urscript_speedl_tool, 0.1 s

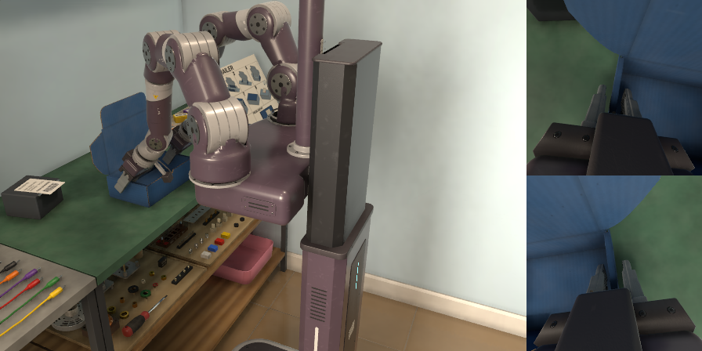R -310 677 1510, -54 78 31, 44 -4 90, 28. L -414 676 1307, -58 78 23, 43 5 90, 28. Base. Camera 731, 0 44 90, 100 0 0

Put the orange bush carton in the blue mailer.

speedl(in_tool([-0.016, 0.119, -0.224, -0.22, -0.41, 0.26]), a=5) # right
rq_move(180) # right
speedl(in_tool([0.095, -0.163, -0.113, -0.59, -0.10, 0.67]), a=5) # left
rq_move(180) # left
set_base([0.000, 0.000, 0.00])
